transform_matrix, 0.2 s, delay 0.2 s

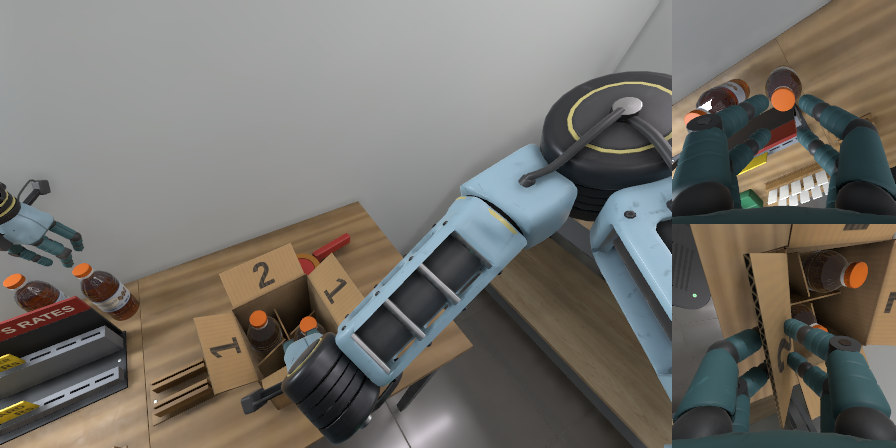R 285 48 250, 36 18 -91, 83 39 40, 0, tips 18 -9 131, 19 7 131, -19 9 132, -19 -6 131. L 491 557 260, 11 0 -99, -6 -100 0, 26, tips 19 21 131, 19 -21 131, -19 -21 131, -19 21 131. Base. Head 0 48. Camera 131 5 751, 67 0 -74, 0 -100 0
right matrix: -0.428 0.828 0.363 0.285 0.904 0.389 0.179 0.048 0.007 0.405 -0.915 0.250; gripper: 0.000; thumb: 0.018 -0.009 0.131; index: 0.019 0.007 0.131; middle: -0.019 0.009 0.132; ring: -0.019 -0.006 0.131
left matrix: 0.993 -0.059 0.106 0.491 -0.059 -0.998 -0.003 0.557 0.106 -0.003 -0.994 0.260; gripper: 0.026; thumb: 0.019 0.021 0.131; index: 0.019 -0.021 0.131; middle: -0.019 -0.021 0.131; ring: -0.019 0.021 0.131
base: 0.000 0.000 0.000
head: -0.001 0.837

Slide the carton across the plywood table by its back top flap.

right matrix: -0.421 0.832 0.362 0.286 0.907 0.385 0.170 0.046 0.002 0.400 -0.916 0.248; gripper: 0.024; thumb: 0.018 -0.020 0.130; index: 0.019 0.021 0.131; middle: -0.019 0.021 0.131; ring: -0.019 -0.019 0.131
left matrix: 0.993 -0.059 0.105 0.492 -0.059 -0.998 -0.002 0.556 0.105 -0.004 -0.994 0.261
